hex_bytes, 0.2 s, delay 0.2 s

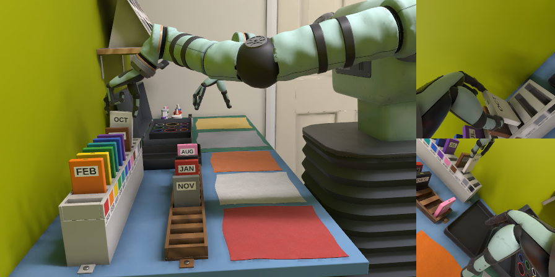R 9 166 1047, 0 100 0, -100 0 -5, 81, tips 13 -10 103, 18 89 104, 3 90 105. L -222 144 849, -10 99 -1, 99 10 4, 34, tips 13 -7 105, 13 -69 105, 5 -37 53. Base. Camera 345, -1 25 97, 100 3 0

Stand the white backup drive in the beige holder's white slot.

80080080080080080000080080080080080080080080080080780482C800800800C57800800800800800800800800800800800800
